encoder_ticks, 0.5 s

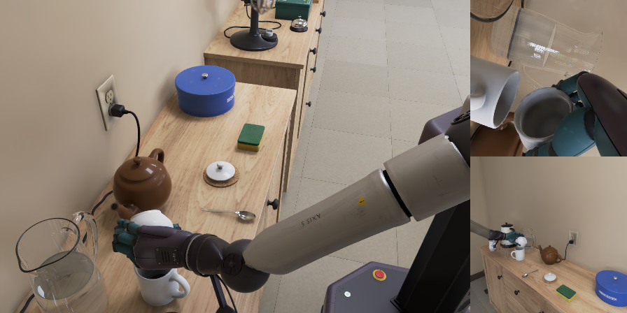R joints -22 77 -41 68 -62 35 58, 712 -204 154, -15 -90 -40, 98 -18 5, 82, tips 16 -1 125, 21 98 127, 4 94 126, -12 93 122, -27 93 108. Torso joints 765. Camera 821 297 750, -39 -66 -64, -86 50 0
1800,2930,1579,2817,1343,2443,2704,82,16,-1,125,21,98,127,4,94,126,-12,93,122,-27,93,108,765

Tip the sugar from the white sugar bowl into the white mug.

1929,2798,1718,2818,1491,2414,2619,68,16,29,124,21,89,128,4,84,125,-12,93,122,-28,95,107,765
